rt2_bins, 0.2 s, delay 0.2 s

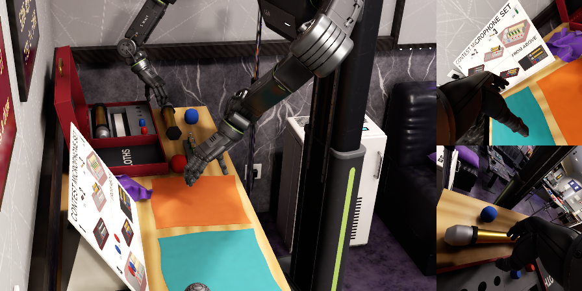R 339 -430 91, 0 0 -100, -65 76 0, 48, tips 12 9 104, 18 70 105, 4 70 105, -11 70 102, -23 72 92. L 416 225 177, 0 0 -100, -100 0 0, 81, tips 13 10 103, 18 -89 104, 3 -90 105, -11 -90 102, -24 -88 86. Base. Camera 883 1353 911, -35 -81 -47, -92 39 3

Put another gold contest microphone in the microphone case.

0 121 129 125 128 128 155 97 128 128 128 128 128 128 128 128 128 128 128 128 128 128 128 128 128 128 128 128 128 0 128 128 128 128 128 128 128 128 128 128 128 128 128 128 128 128 128 128
